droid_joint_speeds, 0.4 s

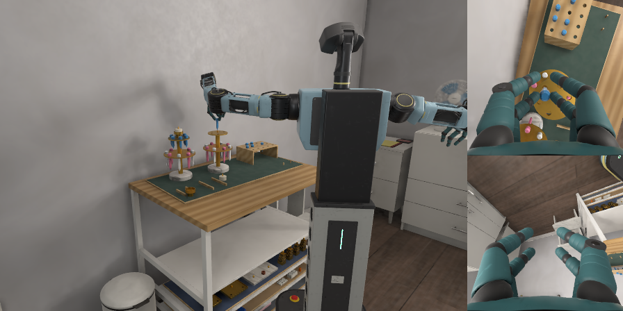R joints -44 78 54 74 -82 82 37, 401 -625 216, 37 18 -91, -45 90 0, 34, tips 18 -25 131, 19 25 131, -19 25 131, -19 -25 131. L joints 92 76 -76 65 98 -88 51, 518 545 306, 33 -18 -93, -48 -88 0, 13, tips 18 15 131, 19 -14 131, -19 -16 131, -19 15 131. Torso joints 735. Base. Camera -1276 296 606, 96 9 -28, 9 -100 0

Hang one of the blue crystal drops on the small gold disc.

[0.00, 0.00, 0.00, 0.00, 0.00, 0.00, 0.00, 0.70, 0.000, 0.000, 0.000, 0.000, 0.000, 0.000, 0.000, 0.000, 0.000, 0.000, 0.000, 0.000, -0.06, 0.02, -0.02, 0.02, 0.02, 0.05, 0.00, 0.88, 0.000, 0.000, 0.000, 0.000, 0.000, 0.000, 0.000, 0.001, -0.002, 0.000, -0.003, -0.003, 0.000, 0.000, 0.000, 0.000]
